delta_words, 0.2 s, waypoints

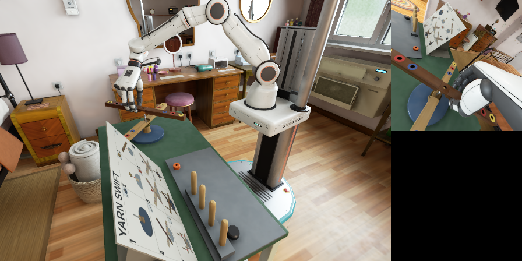R -305 412 896, 0 100 0, -30 0 -95, 26, tips 22 42 176, 33 89 178, 9 89 177, -15 61 79, -31 60 72. Base. Camera 577, 0 53 85, 100 0 0

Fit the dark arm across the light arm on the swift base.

R left 1 down 4 away 1 tipaway 0 close 15t503533488i498484494m499484493r500501500l501500500 B500500500
